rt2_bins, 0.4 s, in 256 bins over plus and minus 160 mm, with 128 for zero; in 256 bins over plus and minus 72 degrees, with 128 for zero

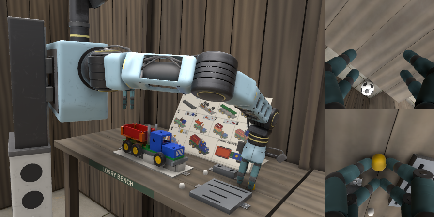R 492 -352 20, -8 12 -99, -84 -54 0, 17, tips 19 -18 131, 19 15 131, -19 6 130, -19 -6 130. L 363 330 160, 0 0 -100, -41 -91 0, 70, tips 18 43 131, 19 -43 131, -19 -43 131, -19 43 131. Base. Camera -141 -899 389, 49 85 -18, 87 -49 4

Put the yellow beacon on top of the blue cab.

0 128 128 134 128 128 128 250 128 128 128 128 128 128 128 128 128 128 129 127 128 128 128 128 128 128 94 128 128 128 128 128 128 128 128 128 128 128 128 128 128 128
